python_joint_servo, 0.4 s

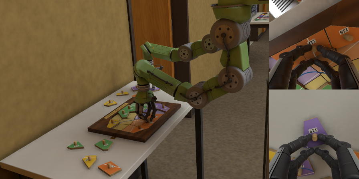R joints 23 43 13 40 140 118 9, 617 -429 26, 0 0 -100, -30 95 0, 10, tips 18 -11 148, 18 15 148, -18 8 147, -18 -7 147. L joints -18 -7 52 67 121 146 11, 482 65 37, 0 0 -100, 62 79 0, 8, tips 18 12 147, 18 -12 148, -18 -6 146, -18 7 146. Torso joints 702. Base. Camera 11 1334 657, 36 -88 -32, -93 -35 -10
right.servo_j([0.407, 0.757, 0.221, 0.700, 2.444, 2.064, 0.158])
right.gripper.move(0.010)
right.move_thumb(0.018, -0.011, 0.148)
right.move_index(0.018, 0.015, 0.148)
right.move_middle(-0.018, 0.008, 0.147)
right.move_ring(-0.018, -0.007, 0.147)
left.servo_j([-0.317, -0.120, 0.902, 1.176, 2.120, 2.551, 0.197])
left.gripper.move(0.008)
left.move_thumb(0.018, 0.012, 0.147)
left.move_index(0.018, -0.012, 0.148)
left.move_middle(-0.018, -0.006, 0.146)
left.move_ring(-0.018, 0.007, 0.146)
torso.move(0.702)
base.move(0.000, 0.000, 0.000)

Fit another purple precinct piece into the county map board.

right.servo_j([0.408, 0.758, 0.225, 0.700, 2.440, 2.070, 0.154])
right.gripper.move(0.000)
right.move_thumb(0.018, 0.000, 0.143)
right.move_index(0.018, 0.001, 0.142)
right.move_middle(-0.018, -0.001, 0.142)
right.move_ring(-0.018, 0.003, 0.142)
left.servo_j([-0.317, -0.121, 0.901, 1.177, 2.120, 2.550, 0.197])
left.gripper.move(0.010)
left.move_thumb(0.018, 0.013, 0.147)
left.move_index(0.018, -0.013, 0.148)
left.move_middle(-0.018, -0.007, 0.146)
left.move_ring(-0.018, 0.008, 0.146)
